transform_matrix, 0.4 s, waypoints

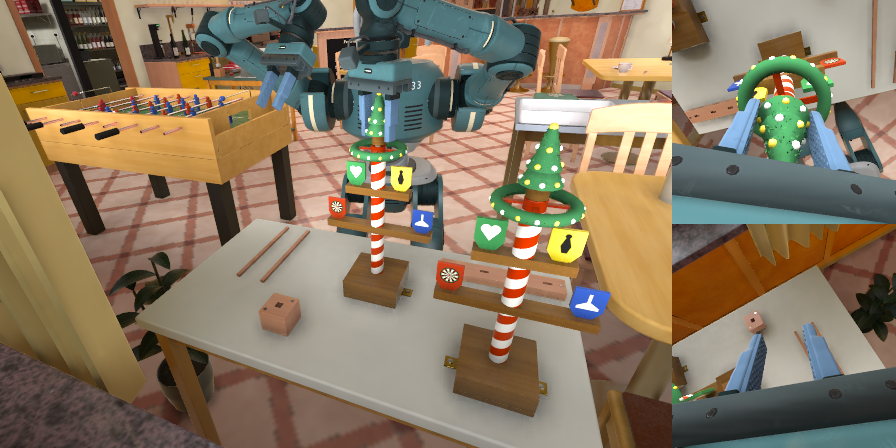R 411 -225 406, 56 -31 -77, -49 -87 0, 40. L 477 2 364, 0 0 -100, -64 -77 0, 50. Base. Camera 1142 64 550, -85 -19 -49, -19 98 -5
right matrix: 0.669 -0.488 0.560 0.411 -0.375 -0.873 -0.313 -0.225 0.642 0.000 -0.767 0.406; gripper: 0.040
left matrix: 0.766 -0.643 -0.003 0.477 -0.643 -0.766 0.001 0.002 -0.003 0.001 -1.000 0.364; gripper: 0.050
base: 0.000 0.000 0.000

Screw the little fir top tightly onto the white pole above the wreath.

right matrix: 0.670 -0.488 0.560 0.411 -0.375 -0.873 -0.313 -0.225 0.641 0.000 -0.767 0.406
left matrix: 0.686 -0.728 -0.008 0.476 -0.728 -0.686 0.001 0.002 -0.006 0.006 -1.000 0.361; gripper: 0.045
